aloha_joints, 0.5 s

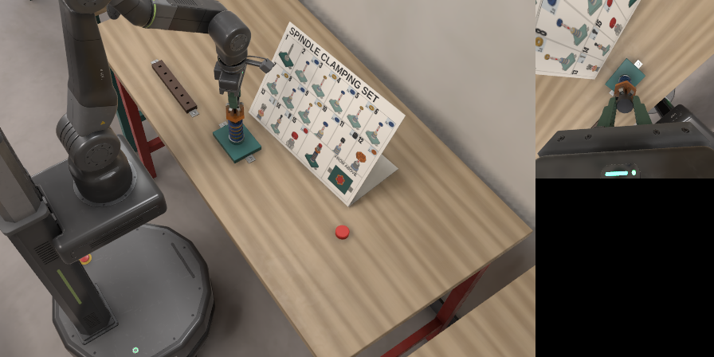R joints -1 20 103 0 57 -135, 435 -59 1041, 0 0 -100, -70 -71 0, 29. Torso joints 499. Base. Camera -71 -977 2249, 30 46 -83, 83 -55 0
[-0.017, 0.343, 1.799, 0.003, 0.999, -2.352, 0.27, 0.499, 0.000, 0.000, 0.000]

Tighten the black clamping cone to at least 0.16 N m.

[-0.022, 0.346, 1.798, -0.002, 1.001, -1.248, 0.17, 0.499, 0.000, 0.000, 0.000]
